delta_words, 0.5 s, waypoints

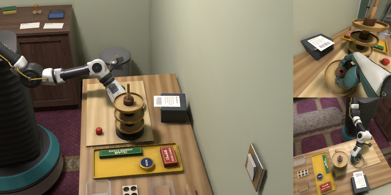R -65 1060 1300, 51 84 19, 34 0 -94, 36, tips 15 20 124, 24 69 125, 6 72 125, -10 40 65, -22 40 58. Base. Camera 1095, 0 62 78, 100 0 0

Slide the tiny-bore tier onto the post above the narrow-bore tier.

R up 80 close 15t501514497i499492498m500492498r500500494l501500496 B500500500
